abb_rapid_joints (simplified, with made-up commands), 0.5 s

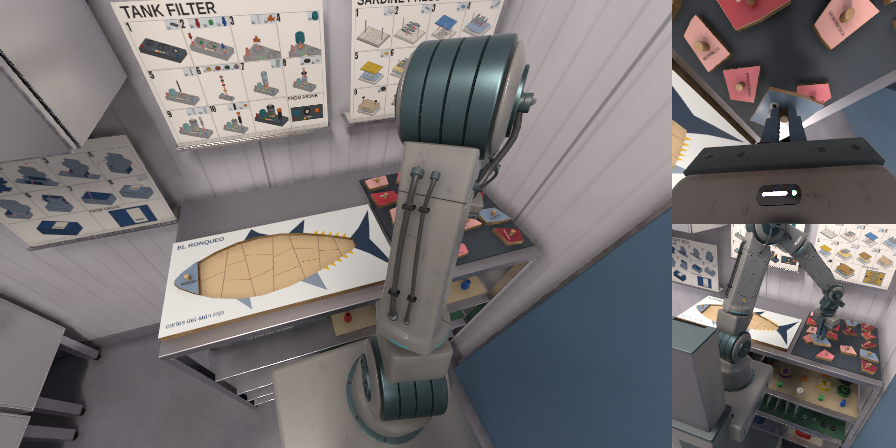R joints 12 19 -38 119 16 47 -29, 357 -287 95, 0 0 -100, -49 -87 0, 12. Torso joints 532. Base. Head -17 49. Camera -2 127 641, 63 -19 -75, -29 -96 0
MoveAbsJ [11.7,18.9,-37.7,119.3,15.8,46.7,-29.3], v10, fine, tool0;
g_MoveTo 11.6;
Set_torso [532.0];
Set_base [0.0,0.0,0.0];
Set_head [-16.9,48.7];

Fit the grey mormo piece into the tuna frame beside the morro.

MoveAbsJ [-5.2,9.9,-31.1,129.5,7.3,42.6,-18.0], v300, fine, tool0;
g_MoveTo 0.0;
Set_base [-0.1,0.0,0.0];
